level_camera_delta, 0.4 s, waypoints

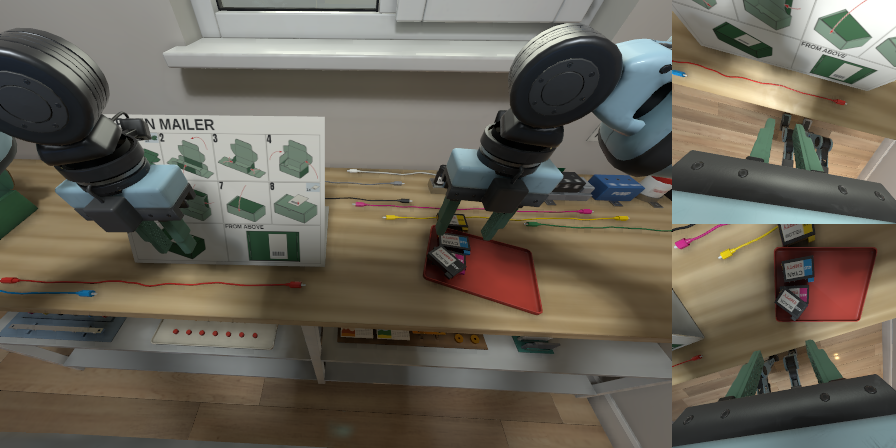R 200 279 244, 0 100 -1, 99 0 -15, 59. L -235 278 214, 1 100 1, 100 -1 0, 26. Base. Camera 454, 0 74 67, 100 0 0

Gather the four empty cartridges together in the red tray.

R507517508500519500509 L500500500 B500500500
